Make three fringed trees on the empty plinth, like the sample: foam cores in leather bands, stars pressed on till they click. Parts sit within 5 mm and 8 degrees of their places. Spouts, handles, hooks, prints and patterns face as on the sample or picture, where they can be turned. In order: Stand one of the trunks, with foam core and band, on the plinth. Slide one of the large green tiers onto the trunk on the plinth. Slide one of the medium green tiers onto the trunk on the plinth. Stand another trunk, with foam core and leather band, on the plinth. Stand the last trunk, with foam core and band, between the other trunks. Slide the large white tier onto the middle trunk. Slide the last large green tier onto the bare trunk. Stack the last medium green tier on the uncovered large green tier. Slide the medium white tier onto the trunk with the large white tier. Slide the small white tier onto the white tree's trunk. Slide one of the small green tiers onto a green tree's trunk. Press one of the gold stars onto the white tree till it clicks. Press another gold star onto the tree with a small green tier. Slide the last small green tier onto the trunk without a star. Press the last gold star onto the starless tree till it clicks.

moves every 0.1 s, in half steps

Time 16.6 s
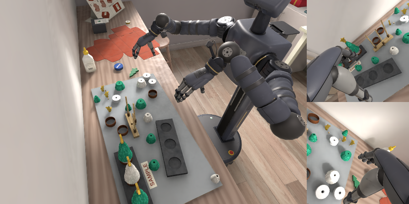C549 R489662483500600500403500476096t515488623i521606624m504606625r487607622l472604602e540654553 L540640382500600500597500524096t515512623i521394624m504394625r487393622l472396602e611627332

hold
R500494500 L500494500
R500480500e500482500 L500480500e500482500
R500464500e500464500 L500464500e500464500
R502452501e500454500 L502452501e500454500
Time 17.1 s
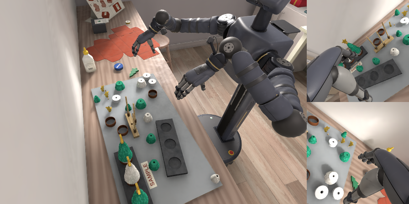C549 R488657482500600500403500476096t515488623i521606624m504606625r487607622l472604602e540650553 L539634382500600500597500524096t515512623i521394624m504394625r487393622l472396602e611623333

R502454501e500456500 L503454500e500456500
R500460500e502458501 L500460500e501458498
R500476500e502472501 L500476500e501470498
Re502490501 L500492500
hold
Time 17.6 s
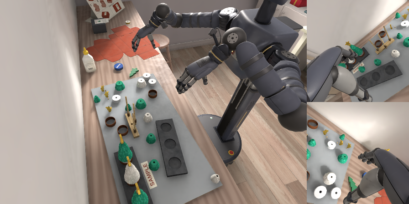C549 R489650483500600500403500476096t515488623i521606624m504606625r487607622l472604602e540642553 L540627382500600500597500524096t515512623i521394624m504394625r487393622l472396602e611614332

hold
hold
hold
B500500503
B502500511
B504500525
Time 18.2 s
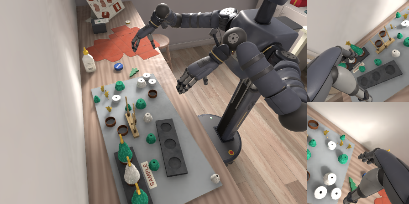C549 R488650481500600500403500475096t515488623i521606624m504606625r487607622l472604602e539642552 L540627381500600500597500525096t515512623i521394624m504394625r487393622l472396602e613614332

R498500496 B507500539
L501502493 B509500552
R501500493 B511501561
B511501569
R503498497 B512501573
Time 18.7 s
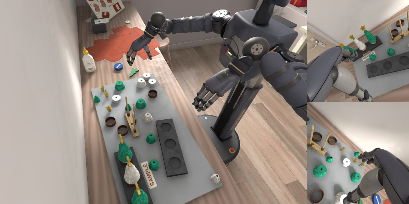C549 R484650448500600500410500457096t515488623i521606624m504606625r487607622l472604602e520642528 L555627360500600500590500544096t515512623i521394624m504394625r487393622l472396602e636614327

B513501575
B513501575
B512501572
R500500500 B511501565
B510501556
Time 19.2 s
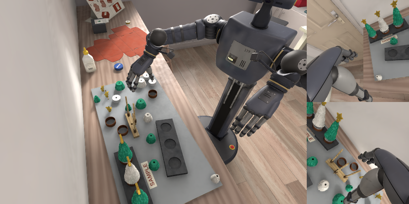C549 R489650403500600500425500434096t515488623i521606624m504606625r487607622l472604602e502642490 L581627338500600500575500566096t515512623i521394624m504394625r487393622l472396602e668614328

B508501546
R499500504 B506500534
B503500520
R498500506 L497498503
L496498505
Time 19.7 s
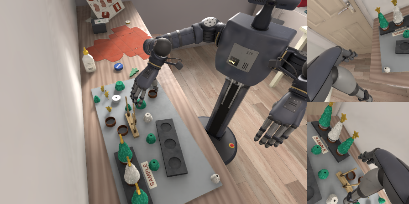C549 R495650386500600500433500426096t515488623i521606624m504606625r487607622l472604602e498642474 L593627331500600500567500574096t515512623i521394624m504394625r487393622l472396602e680614330

hold
hold
hold
hold
hold
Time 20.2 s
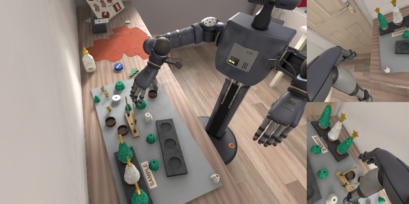C549 R495650387500600500432500426096t515488623i521606624m504606625r487607622l472604602e498642474 L593627331500600500568500574096t515512623i521394624m504394625r487393622l472396602e680614330

hold
hold
Lr500504501
Li501500500m501500500r500524499l501512505
Li502500500m502500500r501558481l504543504
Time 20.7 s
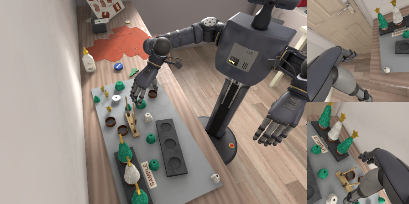C549 R495650387500600500432500426096t515488623i521606624m504606625r487607622l472604602e498642474 L593627331500600500568500574096t515512623i521394624m504394625r488401622l472398604e680614330

Li502500500r502560455l507563481
Lr503539449l506551456
Ll503523457
Lr501501488l500502475
Lr500501497l500499494
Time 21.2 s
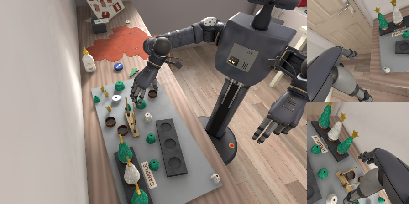C549 R495650387500600500432500426096t515488623i521606624m504606625r487607622l472604602e498642474 L593627331500600500568500574096t515512623i523394624m506394625r490461570l479462563e680614330

Lr500499496l500499496
Rr500497501
Ri501500500m501500500r500476499l501488505 Lr500500499l501500498
Ri502500500m502500500r501442481l505457504 Lr500500499
Rr502440455l507437481
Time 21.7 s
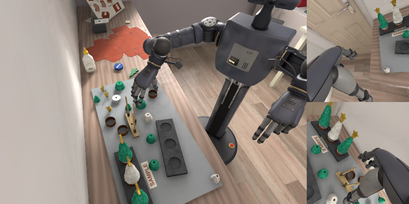C549 R495650387500600500432500426096t515488623i522605624m505606625r487578620l473588608e498642474 L593627331500600500568500574096t515512623i523394624m506394625r490460567l479461560e680614330

Ri502500500r502461450l505449456 Lr500499500
Rl503477458
Rr501499488l501498477
Rl500502493
Rr501500498l500501496
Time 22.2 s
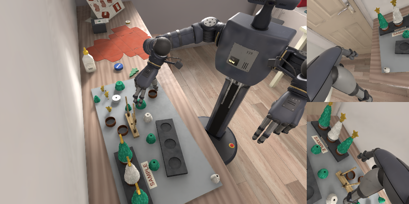C549 R495650387500600500432500426096t515488623i524605624m506606625r490540570l479539563e498642474 L593627331500600500568500574096t515512623i523394624m506394625r490460566l479461560e680614330

R503500500498500499500r500501496l500500496
R505502497498500496500
R511506494497498492500e499498504
R519508490493498486500r500500499e499500507
R526508488492498482500e499502507
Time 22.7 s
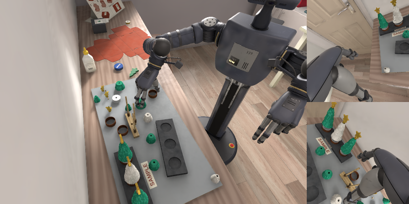C549 R497651386506600497433502426096t515488623i524605624m506606625r490540566l478539559e498642475 L593627331500600500568500574096t515512623i523394624m506394625r490460567l479461560e680614330

R531510485488498477500e500504506
R536510483487500473500e499504510
R541508483486500467500e500506513
R550506482486500461500e500504513
R554502483484502454500e500504516
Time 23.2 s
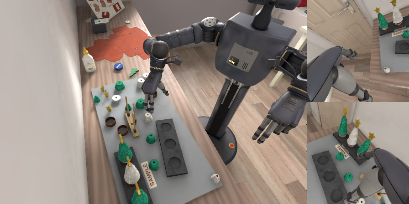C549 R509653381533593486435511425096t515488623i524605624m506606625r490540566l479539559e498643477 L593627331500600500568500574096t515512623i523394624m506394625r490460567l479461560e680614330

R557496483483504449500e500506516
R560490483486506443500e500506516
R561482484485508437500e500506518
R558472484486512430500e500506521
R551462486489516424500e501508520
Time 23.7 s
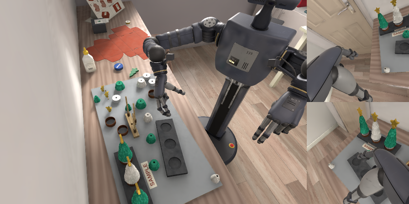C549 R526648375574560471443534426096t515488623i524605624m506606625r490540566l479539559e498645482 L593627331500600500568500574096t515512623i523394624m506394625r490460567l479461560e680614330

R544454488492518417500e501508520
R530446489495520411500e502508523
R515440489497522408500e502506523
R498434487501526403500e502506523
R479434487505528396500e502504523
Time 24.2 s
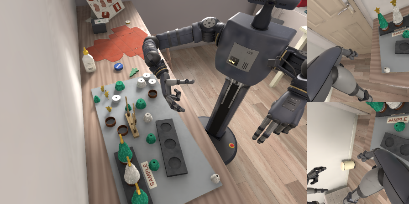C549 R533630371587488452472569433096t515488623i524605624m506606625r490540566l479539559e499646488 L593627331500600500568500574096t515512623i523394624m506394625r490460567l479461560e680614330

R462438486507528390500e502504525
R442442487510528387500e502500523
R430450487514526385500e500498518
R418460488514526385500e500496516
R414470487513524387500e499494510
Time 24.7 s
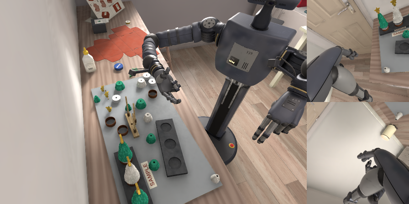C549 R515614367523432431535572440096t515488623i524605624m506606625r490540566l479539559e499646493 L593627331500600500568500574096t515512623i523394624m506394625r490460567l479461560e680614330

R415478488512522391500e498490506
R417488489512520394500e497490500
R421500490511518398500
R427508490511516404500
R436518492513516408500e495484493
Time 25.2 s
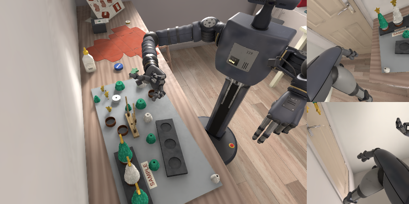C549 R490613364450454427573523436096t515488623i524605624m506606625r490540566l479539559e498643493 L593627331500600500568500574096t515512623i523394624m506394625r490460567l479461560e680614330

R444528494513514411500e497490492
R457538495515512412500e498492490
R469542497516512414500e497486492
R483548501518510418500e497486492
R496552502521508420500e498492490
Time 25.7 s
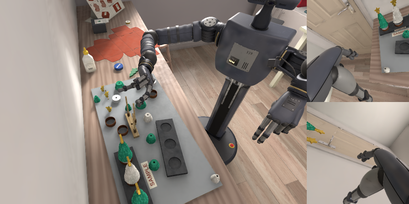C549 R478627363429523433561472426096t515488623i524605624m506606625r490540566l479539559e497639490 L593627331500600500568500574096t515512623i523394624m506394625r490460567l479461560e680614330

R509552505521508423500e498490490
R520548507523506425500e497484492
R528546513524506429500e498488493
R534540519527506431500e498488493
R534534524529506433500
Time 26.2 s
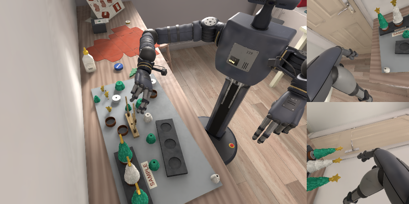C549 R485641366456572446534458416096t515488623i524605624m506606625r490540566l479539559e496636488 L593627331500600500568500574096t515512623i523394624m506394625r490460567l479461560e680614330

R531528532531508437500
R523520538531510445500
R508510543531512458500e500498494
R493504544529514469500e501506493
R483504544525514480500e500500497
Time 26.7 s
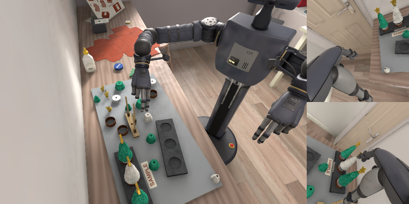C549 R490646377491596472508473404096t515488623i524605624m506606625r490540566l479539559e496635487 L593627331500600500568500574096t515512623i523394624m506394625r490460567l479461560e680614330

R475502542523516485500e500500500
R470500541521516491500e500500500
R473500537518514494500e501506498
R476500534515514495500e500502497
R477500530512512495500e500502500
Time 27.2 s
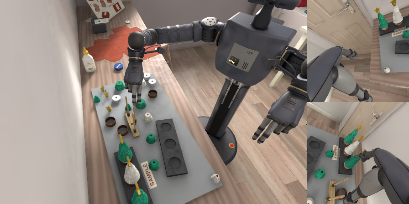C549 R484647389498600491493490401096t515488623i524605624m506606625r490540566l479539559e496636488 L593627331500600500568500574096t515512623i523394624m506394625r490460567l479461560e680614330

R481500526511510496500e500500500
R486500520510508498500e501504498
R490500515507506498500
R495498509503504500500
hold
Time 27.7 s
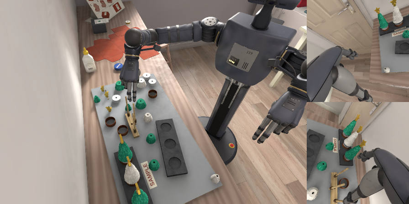C549 R480647394500600498486498401096t515488623i524605624m506606625r490540566l479539559e496636488 L593627331500600500568500574096t515512623i523394624m506394625r490460567l479461560e680614330

R500500500
hold
hold
R487484475t500502501i500496501m500498500
R473466448t500510501i500486501m500489500
R465456430t500511501i500486501m500488500
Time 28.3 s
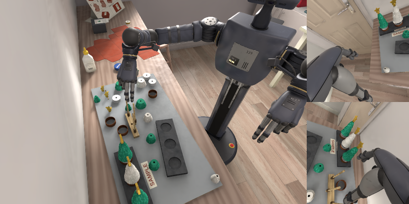C549 R477643389500600497486497401095t515491624i524600626m506603625r490540566l479539559e496634481 L593627332500600500568500574096t515512623i523394624m506394625r490460567l479461560e680614330

R460454424t500513501i500489500m500488500
R459450425t500512500i500490500m500488500
R461452435t500512500i500489500m500488500
R478480473t500512500i500489500m500488500
R494518513t500512500i500489500m500488500
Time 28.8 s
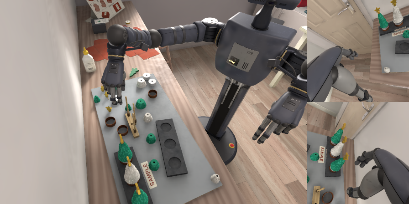C549 R468633372500600498486498401056t515510624i524580626m506583625r490540566l479539559e500623460 L593627331500600500568500574096t515512623i523394624m506394625r490460567l479461560e680614330

R505552544t500510500i500495500m500488500
R516570556t500508500i500494500m500495500
R520580557t500502500m501496500
R524582555501500498500t500503500
R525580551t500501500i500498500m500497500r500500499e500544579
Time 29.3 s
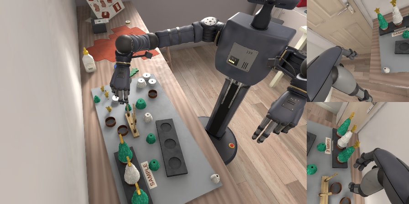C549 R472651386499600498486498401037t515520625i524572626m507572625r490540566l479539559e497637478 L593627332500600500568500574096t515512623i523394624m506394625r490460567l479461560e680614330

R525578551t500502500i500499500m500499500r499500500e503534576
R519568545r500500501
R514552536r500500501
R507528519
hold
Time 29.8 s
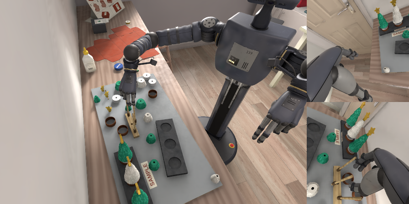C549 R477666396500600498486498401034t515522625i524571626m507571625r490540566l478539559e498644493 L593627332500600500568500574096t515512623i523394624m506394625r490460567l479461560e680614330

hold
hold
R500546500t500505500i500495500m500495500
R500590500t500506500i500494500
R499608502i500494500m500495500
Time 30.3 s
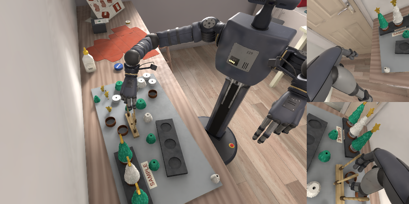C549 R477676395500600498486498401027t515526625i524567626m507567625r490540566l478539559e499647494 L593627331500600500568500574096t515512623i523394624m506394625r490460567l479461560e680614330

R498596499t500505500i500494500m500495500
R500572500t500505500i500494500m500495500
R503542500t500505500i500494500m500495500
R502518501t500505500i500493500m500494500
Rt500505500i500493500m500494500
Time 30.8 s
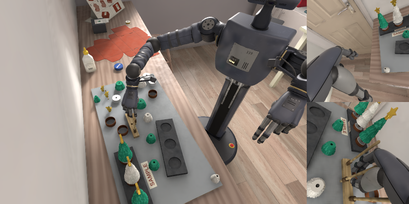C549 R477692395500600498486498401011t516533625i524558626m507560626r490540566l478539559e502653496 L593627331500600500568500574096t515512623i523394624m506394625r490460567l479461560e680614330

Rt499505500i500493500m500494500
Rt499505500i500494500m500494500
Rt500505500m500494500
Rt500503500i499497499m500498500
Rt500503498i499498499m500499498r500500499
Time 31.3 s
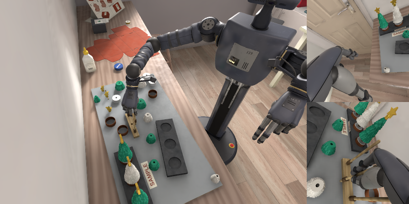C549 R477692395500600498486498401000t515537625i524550626m507553626r490540566l478539559e502653496 L593627331500600500568500574096t515512623i523394624m506394625r490460567l479461560e680614330

Rr500500498l501501499
R500496500i500501500
R500474500t501504499r500500498l500501498
R500452500
R500460500
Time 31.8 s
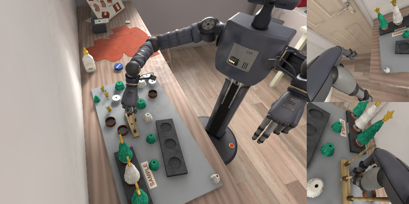C549 R477687395500600498486498401000t514536625i523548625m507554625r490540564l479540557e501652496 L593627331500600500568500574096t515512623i523394624m506394625r490460567l479461560e680614330

hold
hold
hold
hold
R501498498e508524491
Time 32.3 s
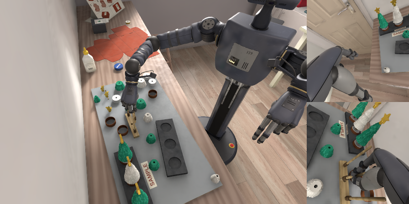C549 R477685396500600498486498401000t514536625i523548625m507554625r490540564l478540557e501651495 L593627331500600500568500574096t515512623i523394624m506394625r490460567l479461560e680614330

Re516544485
Re520550480
Re522550477
Re523550473
Re526548470
